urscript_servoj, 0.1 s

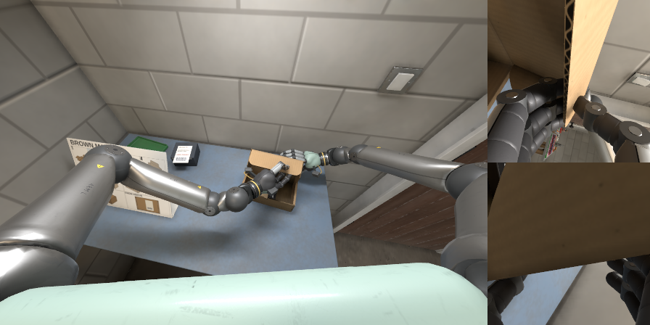R joints 67 57 -102 75 -16 54 54, 564 -221 106, 9 92 -38, 19 36 91, 82, tips 0 -51 145, 23 49 146, 0 49 147, -23 49 147. L joints 73 18 -126 111 42 -34 -113, 479 -182 198, 56 -81 -18, 18 -9 98, 0, tips 0 13 143, 23 -1 141, 0 -2 145, -23 -7 147. Torso joints 787. Base. Head -3 52. Camera 128 -5 707, 61 -3 -79, -5 -100 0
servoj([1.1700, 0.9934, -1.7853, 1.3129, -0.2720, 0.9496, 0.9364]) # right
rq_move(88) # right
set_thumb([0.000, -0.051, 0.145]) # right
set_index([0.023, 0.049, 0.146]) # right
set_middle([0.000, 0.049, 0.147]) # right
set_ring([-0.023, 0.049, 0.147]) # right
servoj([1.2702, 0.3069, -2.2021, 1.9318, 0.7417, -0.5987, -1.9737]) # left
rq_move(255) # left
set_thumb([0.000, 0.013, 0.143]) # left
set_index([0.023, -0.001, 0.141]) # left
set_middle([0.000, -0.002, 0.145]) # left
set_ring([-0.023, -0.007, 0.147]) # left
set_torso([0.787])
set_base([0.000, 0.000, 0.0000])
set_head([-0.0538, 0.9064])

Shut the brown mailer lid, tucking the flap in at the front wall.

servoj([1.1688, 0.9915, -1.7844, 1.3096, -0.2724, 0.9519, 0.9385]) # right
rq_move(89) # right
set_index([0.023, 0.049, 0.147]) # right
servoj([1.2690, 0.3050, -2.2014, 1.9227, 0.7174, -0.5961, -1.9430]) # left
set_thumb([0.000, -0.010, 0.131]) # left
set_index([0.023, 0.000, 0.140]) # left
set_middle([0.000, 0.010, 0.138]) # left
set_ring([-0.023, 0.016, 0.133]) # left
set_base([0.000, 0.000, 0.0001])
set_head([-0.0566, 0.9040])
